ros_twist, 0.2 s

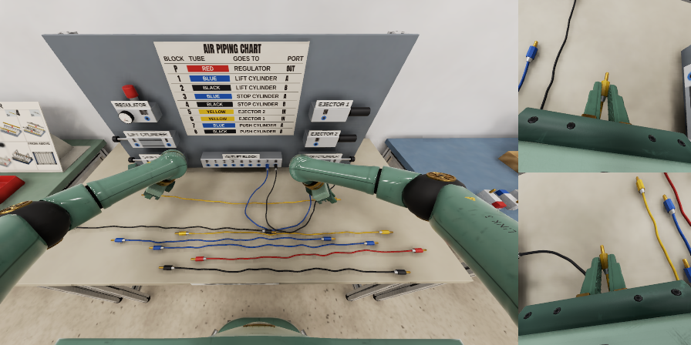R 508 -269 854, -2 -67 -75, -100 4 -1, 12. L 521 406 861, 0 68 -74, 100 0 0, 12. Base. Head 0 47. Camera 141 0 1386, 68 0 -73, 0 -100 0

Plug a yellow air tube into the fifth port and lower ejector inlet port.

right_twist: {linear: {x: 0.001, y: 0.001, z: 0.034}, angular: {x: 0.00, y: 0.00, z: 0.00}}
right_gripper: {position: 0.000}
left_twist: {linear: {x: 0.000, y: 0.000, z: 0.000}, angular: {x: 0.00, y: 0.00, z: 0.00}}
left_gripper: {position: 0.000}
cmd_vel: {linear: {x: 0.000, y: 0.000}, angular: {z: 0.00}}
head: {pan: 0.00, tilt: 0.00}
